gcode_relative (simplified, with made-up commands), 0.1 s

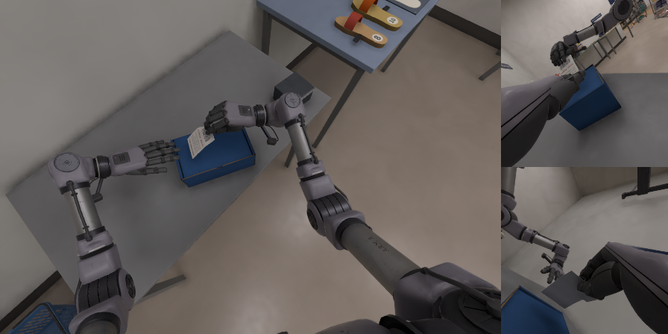R 568 -10 196, 15 86 -49, -2 49 87, 0, tips 15 43 124, 21 53 125, 5 54 125, -11 50 120, -29 50 109. L 544 197 95, 4 -34 -94, -11 93 -34, 30, tips 56 -104 74, 30 -143 97, 5 -154 102, -20 -145 97, -43 -118 90. Base. Camera 213 -18 758, 34 -11 -93, -31 -95 0

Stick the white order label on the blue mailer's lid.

T1 G91 G1 X0.1 Y-1.1 Z-6.4
T2 G91 G1 X0.2 Y-0.4 Z-0.3 A0.0 B0.0 C0.0 S30.3
